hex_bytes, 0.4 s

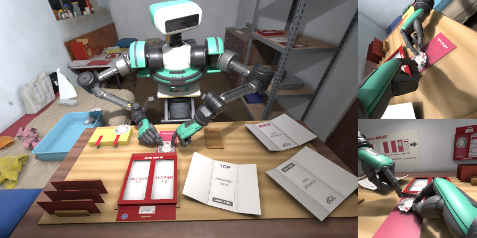R -103 509 506, 70 60 -38, -14 -41 -90, 0, tips 16 43 124, 16 54 126, 6 44 66, -10 41 59, -21 40 53. L 12 494 470, 5 100 -7, 100 -4 0, 0, tips 33 -78 94, 29 -110 121, 6 -40 64, -9 -38 58, -22 -38 54. Base. Camera 542, -3 60 80, 100 5 0

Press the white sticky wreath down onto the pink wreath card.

7E980280C8238157E3FFF8008008008008008008008008008008008008008008008137C08EE800800800FFF800800800800800800800800800800800800800800800800800800
